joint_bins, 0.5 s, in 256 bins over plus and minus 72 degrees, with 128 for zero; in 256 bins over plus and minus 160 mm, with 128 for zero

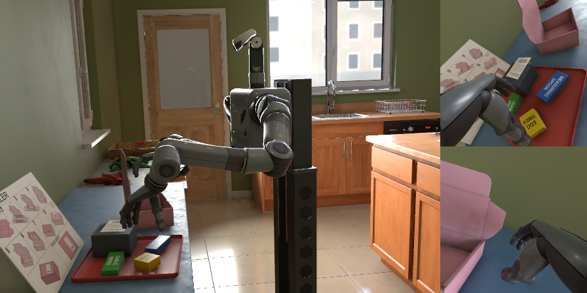R joints -18 28 -10 133 15 -47 36, 505 -223 931, 36 37 -86, 93 -13 34, 52, tips 17 12 124, 27 81 125, 6 81 125, -16 81 121. L joints 21 59 -6 84 85 -76 -45, 584 428 932, -1 0 -100, -67 75 1, 92, tips 17 8 123, 29 -101 125, 6 -101 125, -17 -101 121. Torso joints 679. Base. Camera 719 1641 1351, -29 -94 -16, -95 30 -4

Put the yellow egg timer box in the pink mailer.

128 128 128 128 128 128 128 137 128 128 128 128 128 128 128 128 128 128 128 128 125 120 123 119 124 137 119 245 128 128 128 128 128 128 128 128 128 128 128 128 128 128 128 128
